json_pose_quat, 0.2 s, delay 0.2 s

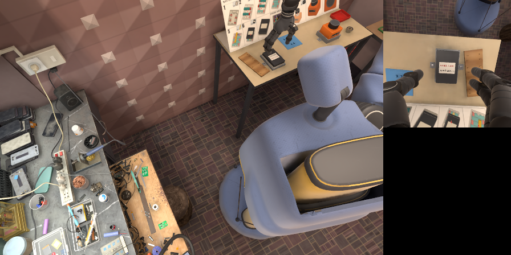R 660 -174 922, -7 -1 -100, -27 96 1, 109, tips 0 -67 177, 15 65 178, -15 65 178. Base. Camera -240 435 1849, 47 -4 -88, -18 -98 -6
{"arm": {"position": [0.660, -0.174, 0.922], "rotation": [0.034, 0.135, -0.990, 0.002], "gripper": 0.109, "thumb": [0.000, -0.067, 0.177], "index": [0.015, 0.065, 0.178], "middle": [-0.015, 0.065, 0.178]}, "base": [0.000, 0.000, 0.000]}

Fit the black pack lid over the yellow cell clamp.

{"done": true}
